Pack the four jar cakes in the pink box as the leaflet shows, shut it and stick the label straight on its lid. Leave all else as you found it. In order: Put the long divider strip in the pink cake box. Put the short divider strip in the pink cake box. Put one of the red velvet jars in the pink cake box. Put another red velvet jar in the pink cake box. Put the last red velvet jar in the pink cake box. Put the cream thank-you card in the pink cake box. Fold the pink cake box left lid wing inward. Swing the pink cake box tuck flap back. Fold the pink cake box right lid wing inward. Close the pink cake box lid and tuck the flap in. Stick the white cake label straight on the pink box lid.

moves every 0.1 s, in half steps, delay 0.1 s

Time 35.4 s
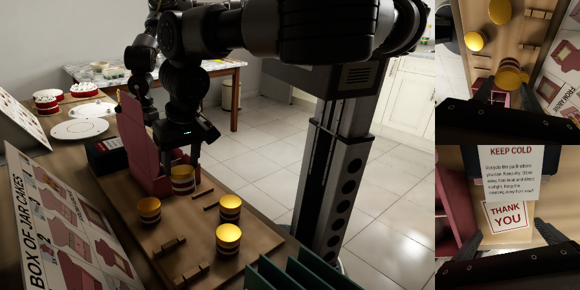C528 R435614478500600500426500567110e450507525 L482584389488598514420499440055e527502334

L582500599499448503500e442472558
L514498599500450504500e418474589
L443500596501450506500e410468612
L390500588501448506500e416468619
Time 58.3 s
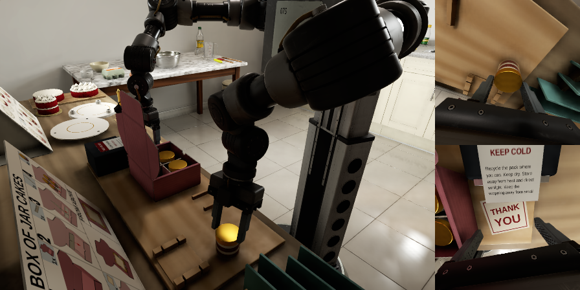C528 R435614478500600500426500567110e450507525 L504613365486597482579500438055e531511330

hold
L502496499
L502474499
L497452506
L477440546
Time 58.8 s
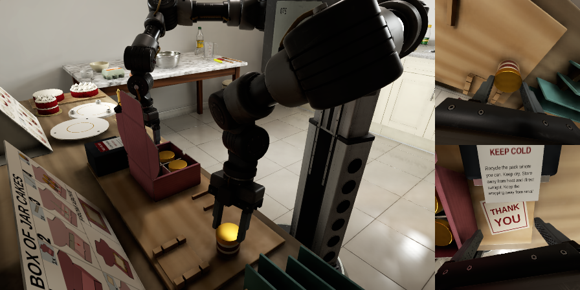C528 R435614478500600500426500567110e450507525 L504610365486597482579500438055e532508330

L457442589
L442444617e399452599
L440446621500500500500e404434617
L437448620e416432622
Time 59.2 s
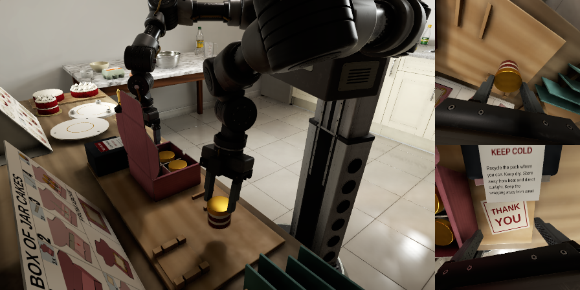C528 R435614478500600500426500567110e450507525 L496599382486597482579500438055e515498347

L434452614e432448615
L422466605e446476606
L405480598e453492602
L391492590
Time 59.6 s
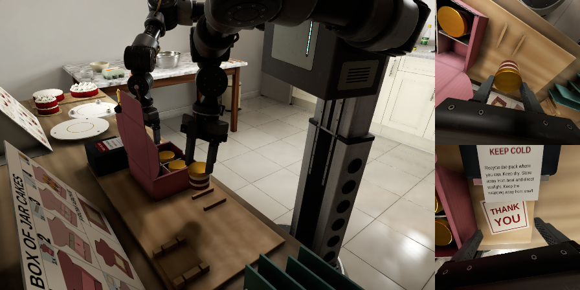C528 R435614478500600500426500567110e450507525 L482591403487597482579499439055e503491370

L387498585
L387502581
L394502577
L429500549
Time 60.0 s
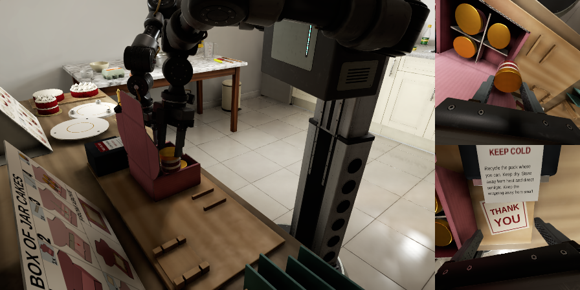C528 R435614478500600500426500567110e450507525 L460591420487598482579499439055e496494391

L470500520
hold
hold
hold
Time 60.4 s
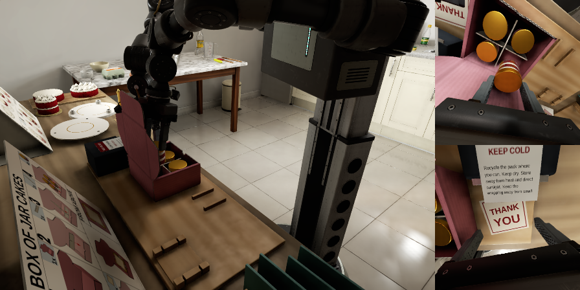C528 R435614478500600500426500567110e450507525 L454591425486597482579500438055e495495394

hold
R515518515 L500532500
R528538526 L502562499500498500500
R525552525 L502582499
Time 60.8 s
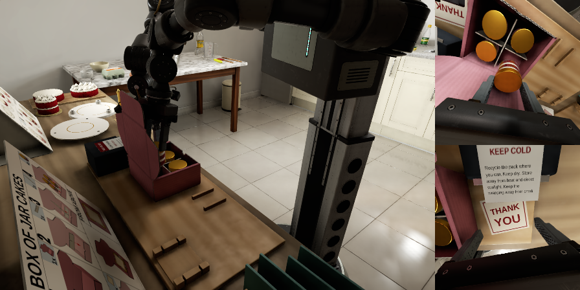C528 R436616480500600500426500567110e450510527 L454595425486597482579500439055e495499395

R507548510e501542506 L500572500
R501542502e503546505 L500562500
R500530500e503536505 L502548499
R503516501 L502534499
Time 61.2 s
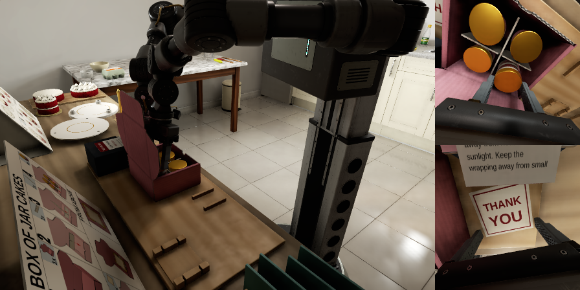C528 R438625482500600500426500567110e450517528 L454608425487597482579500439055e494509397

R502506499500500500484 L500522500500500500510
L500510500500500500508
L498504501
hold
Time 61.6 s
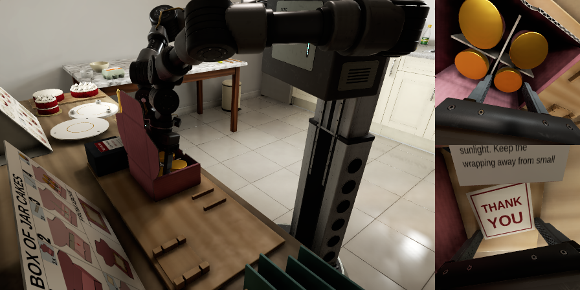C528 R438626482500600500426500567109e450518528 L454612425486597482579500439063e494511397

R501500502 L500496500
R504486503 L500480500
R510466506500502500500 L500460500
R523436513500510500500 L500434500
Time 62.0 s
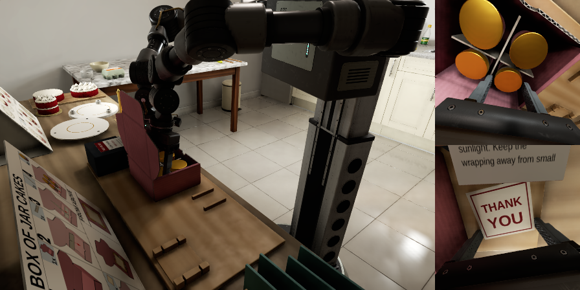C528 R439625482500600500426500567109e450516529 L454610425486597482579500439063e494508397

R534416518500520500500 L509420495501496502463
R534400504500524500500 L535418477515478508500
R527404483500524500500 L568428457533454514500
R528428446502516499500 L585434443548434518500
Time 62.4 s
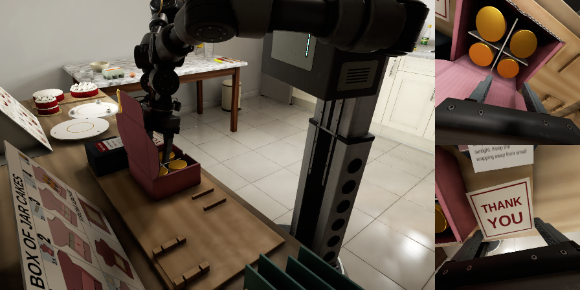C528 R444609484499600499435500576109e450505535 L458595423484598486584506447055e498498381

R536460415 L588436440556426516500
R544488400e501492404 L587436442562422510500
R545502401 L580436446564422505500
R546508403 L540440443566424496500
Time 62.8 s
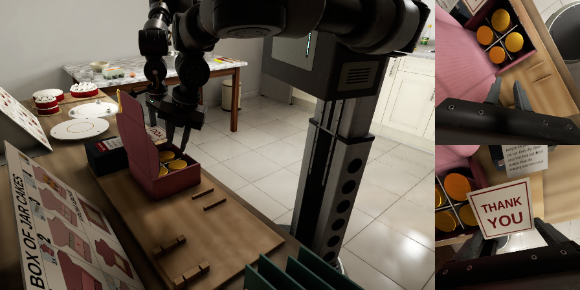C528 R451601468500600501439499579109e450503519 L475582411474596514597526500026e517497345

R546510403 L489450438566428492500
R544510400 L431468439564436488500e589540425
R540510406 L405488449556446486500
R526508438 L422496469536466490500
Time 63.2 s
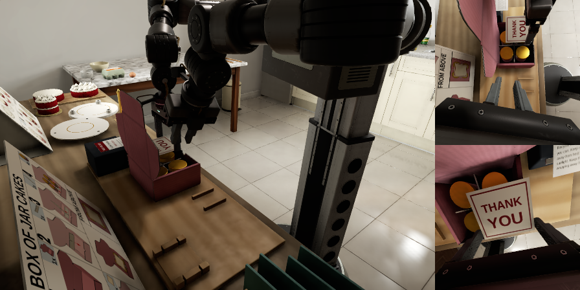C528 R461603449500600501439499579109e454507500 L470574400467586540585509552026e535504328

R508502477 L465498489516486496500
hold
hold
hold
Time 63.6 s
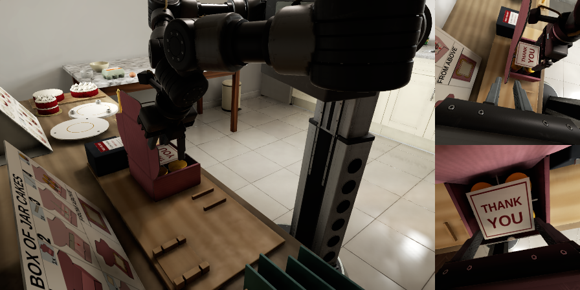C528 R463604443500600500439500579109e455507497 L463573397465582546579500561026e535506328

hold
hold
R497500499 L500502500
hold
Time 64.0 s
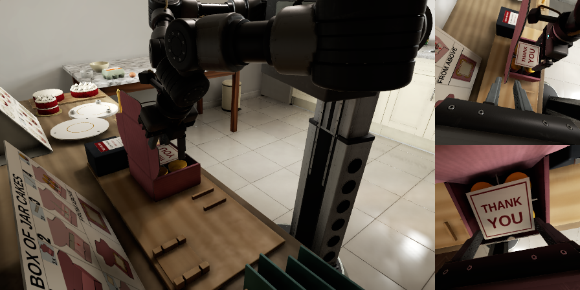C528 R463604443500600500439500579109e455507497 L463574397465582546579500561026e535506328

hold
hold
hold
R502514499
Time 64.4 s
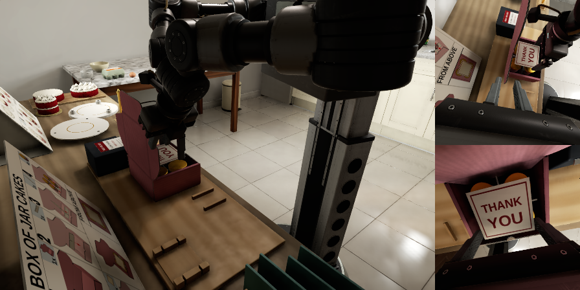C528 R463604443500600500439500579109e455507497 L463574397465582546579500561026e535506328

R503526501500502500500
R503534501 L500500500
R501532502
R500524500e503512496
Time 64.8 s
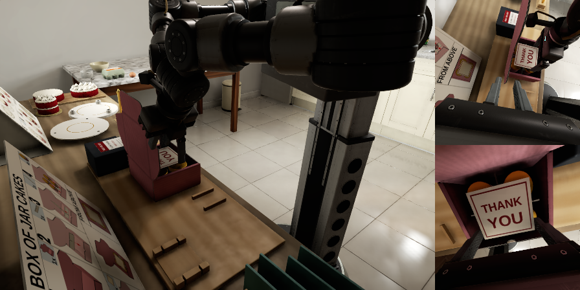C528 R463609443500600500440500580109e455511496 L463574397465582546579500561026e535506328

R500514500500500500510e503502496
R502508499
hold
hold
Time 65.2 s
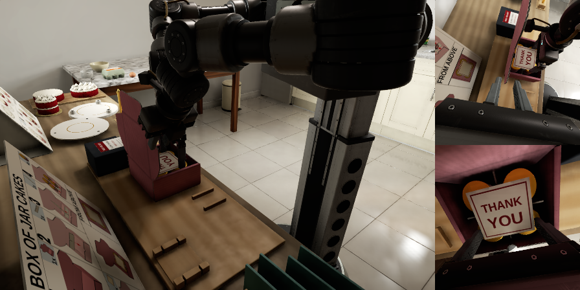C528 R463611443500600500440500580110e456512495 L463574397465582546579500561026e535506328

R501502502
R501500502
R501496502
R501490502
R500484500
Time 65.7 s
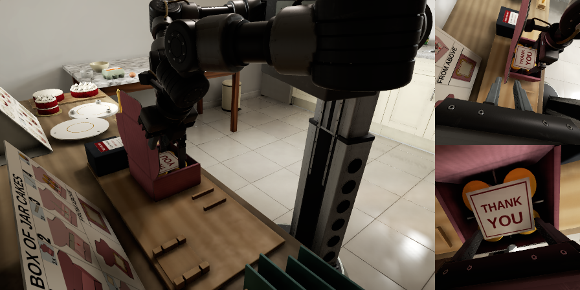C528 R463611443500600500440500580110e456511495 L463574397465582546579500561026e535506328

R500486500
hold
hold
hold
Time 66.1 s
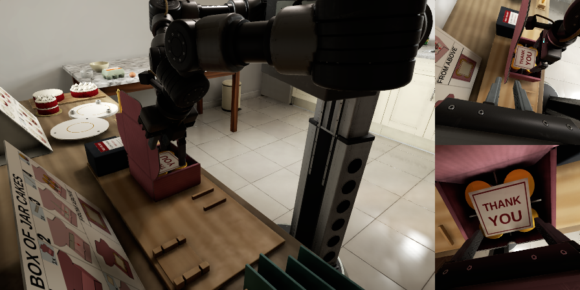C528 R463609443500600501440500580110e456510495 L463574397465582546579500561026e535506328

hold
hold
R501498502
hold
R501500502
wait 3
R501478502
R499456503497502499460
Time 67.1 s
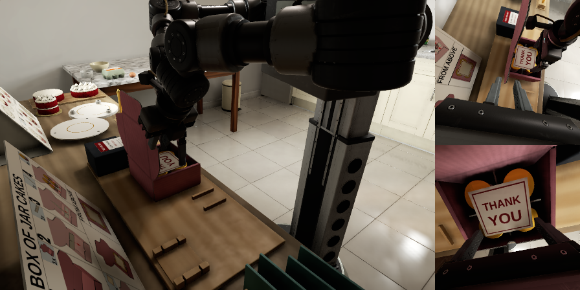C528 R463609443500600501440500580110e455509496 L463574397465582546579500561026e535506328

R489434517487516489460
R480428535476534476460
R473426544465548464460
R475426543462556454460
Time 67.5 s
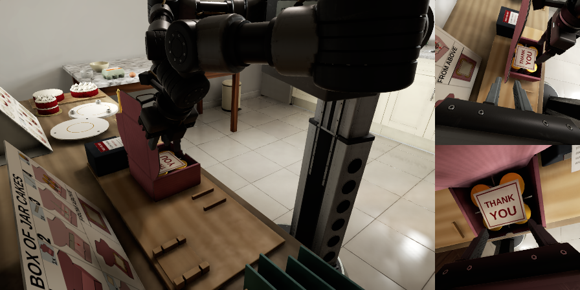C528 R461596447509599489452514587070e450504516 L463574397465582546579500561026e536506327

R476426540463558447463
R479426536466556441500
R479424536471554436500
R476422536473550433500
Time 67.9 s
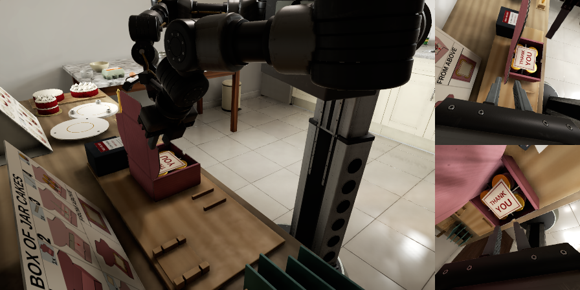C528 R456581455532585458499544590026e451510546 L463574397465582546579500561026e535506328

R467424531476546429500
R454428520477542424500
R442442497482536419500
R430456471483530416500
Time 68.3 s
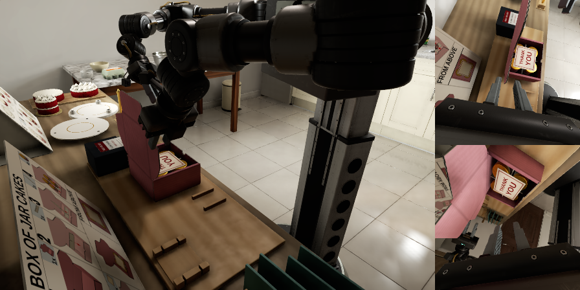C528 R449567460550556434547546575026e454517556 L463574397465582545579500561026e535506328

R429474452484524415500
R425482445486518414500
R424488443488512422500e488534359
R425490445490508435500e499532353
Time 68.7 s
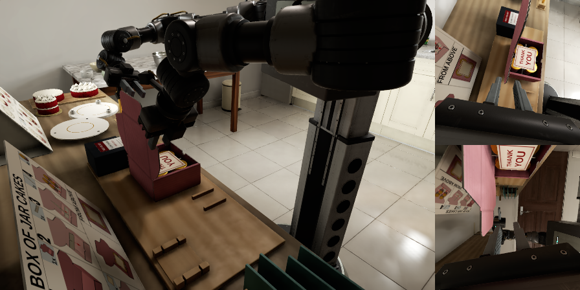C528 R434561452560517422576516563026e451525535 L463574397465582545579500561026e535506328

R452494465494504460500e504526398
R480498484e505516450
Re502506492
hold
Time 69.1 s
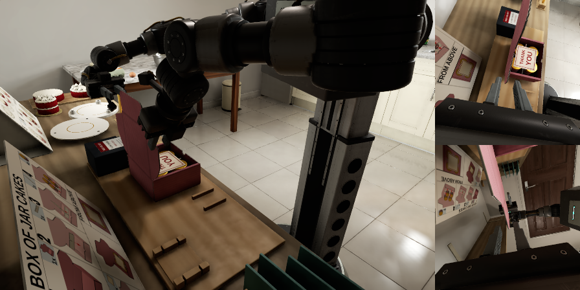C528 R426560446561500420580500561026e452529522 L463574397465582546579500561026e535506328

hold
R513502482 L492520511
R524502469 L485538519500502500500
R527500465500498500500 L484542525
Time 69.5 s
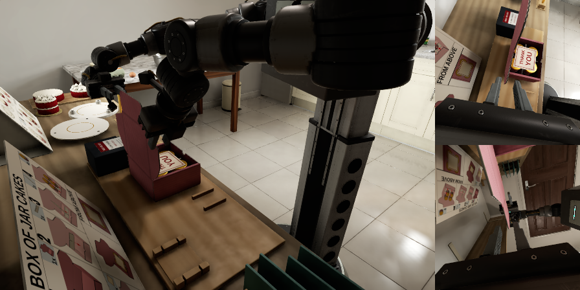C528 R428560444560500420580500560026e452529523 L462576398465582546579500561026e533508329

R521500475500498500474 L485532519500500500474
R512498484 L493518513
L498508505
R502498499
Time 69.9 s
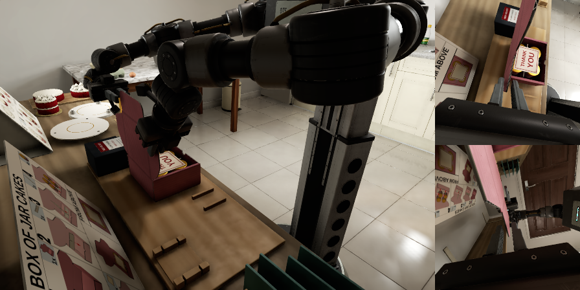C528 R431560440561500421579500561004e452530522 L460582402466582546580500560003e531511331

R503500501497500504500
R507500505485500519500
R515502510472500537500
R522506516458500554500
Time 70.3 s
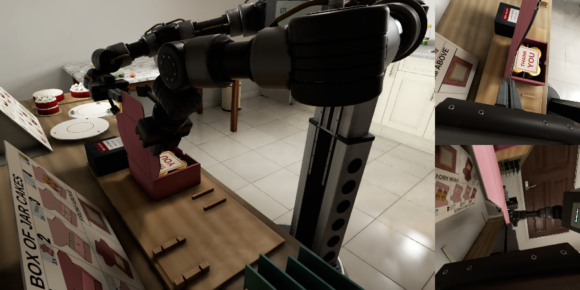C528 R432560440561500421579510560002e452531526 L460582401465582546580500561002e530511331

R526510518449500566500
R526516518444500573500
R523522517441500577500
R519528515442500578500
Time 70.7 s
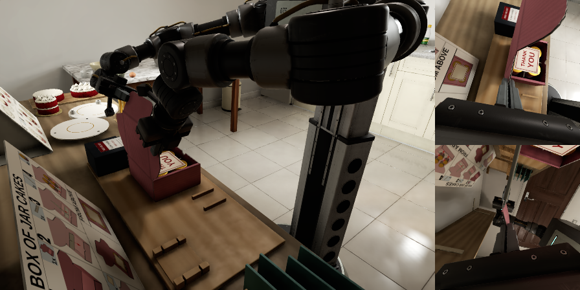C528 R436562444560500420563562547002e454535537 L460582402465582545580501560002e530511331

R516530512442498578500
R512534510442498578500
R508536507441500577500
R504536503441500577500
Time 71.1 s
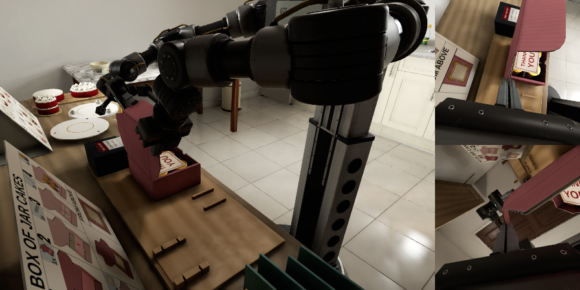C528 R439568446560500420519597514002e455538541 L460582402465582545580500561002e530511331

R500538500444500578500
R495536496445500575500
R492532493447500571500
R488528490453500566500
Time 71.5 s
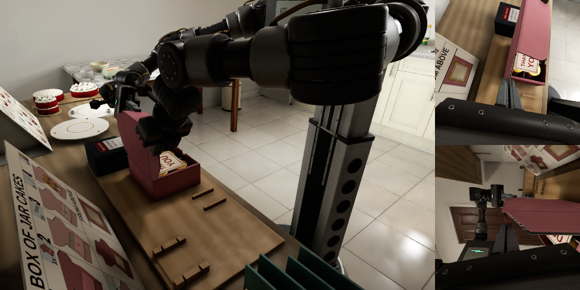C528 R439574446561499420468591475002e456542537 L460582402465582545580501561002e530511331

R487524489459500558500
R490520490465500548500
R492514493472500537500
R495510496484500522500
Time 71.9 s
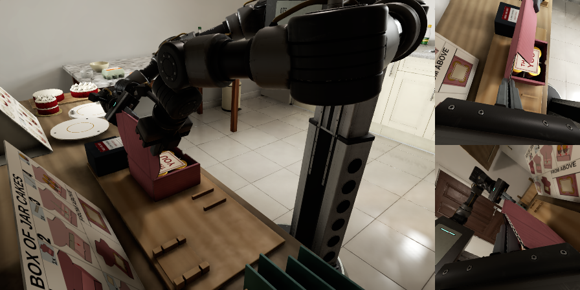C528 R436578444561500421439564453002e457545531 L460582402465582545580501560002e530511331

R499504498497500504500
R507496505521500475500
R515486510541500449500
R518476513558500426500
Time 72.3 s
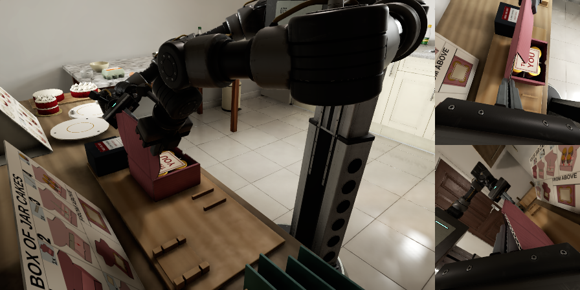C528 R437578444560500420441568455002e456544534 L460582401465582545580500561002e530511331

R516470512566500415500
R511466508566500415500
R506466503560500421516
R503478501538500448500
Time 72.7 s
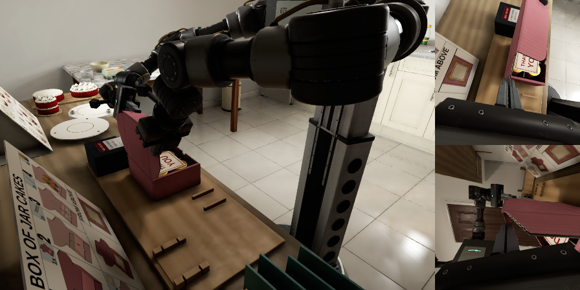C528 R439572446560500420489599492002e455538541 L460582402465582545579500561002e530511331

R500492500517500477500
hold
R497498504
R486498521
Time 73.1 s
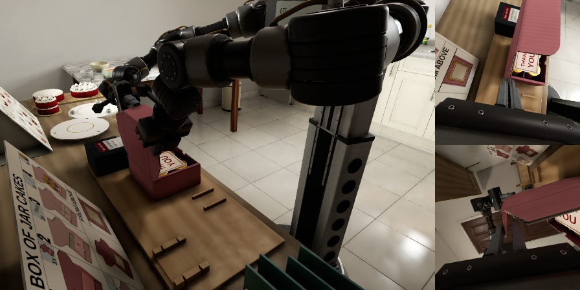C528 R439570446560500420506600505018e455538541 L460582401465582545580500561002e530511331

R473498544498500501508
R472496576500500504500
R486494593499498512500
R495494580496498534500
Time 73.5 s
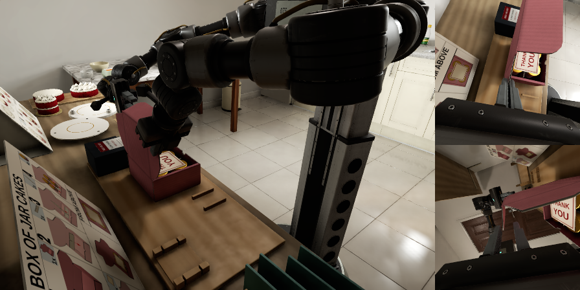C528 R435570456560501420504600505026e455535548 L460582401465582545580500561002e530511331

R500500547492494557500
R495504525491490568500
R491506521493488572500
R485506515492484570500
